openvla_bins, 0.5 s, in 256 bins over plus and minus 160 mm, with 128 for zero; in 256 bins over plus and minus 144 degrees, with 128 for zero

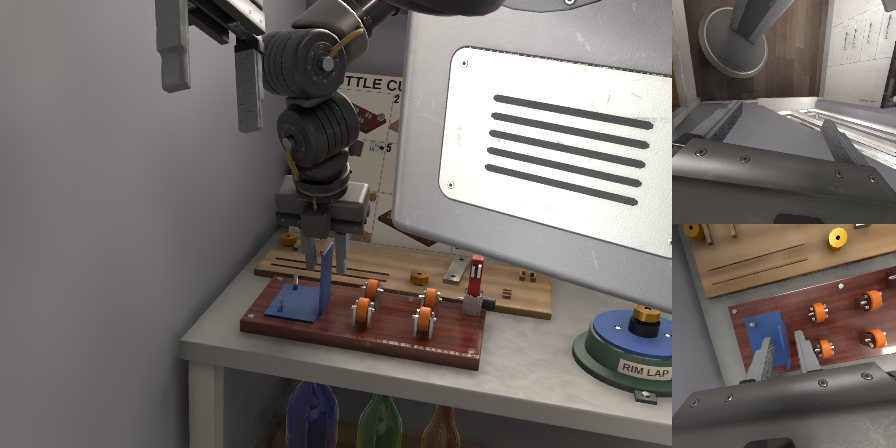R -13 50 1035, 4 77 63, 97 12 -20, 31. L -99 -104 646, 8 98 -19, -36 -15 -92, 110. Camera 1358, 5 -93 -35

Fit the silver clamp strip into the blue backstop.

129 112 118 128 128 128 89 128 128 128 128 128 128 255
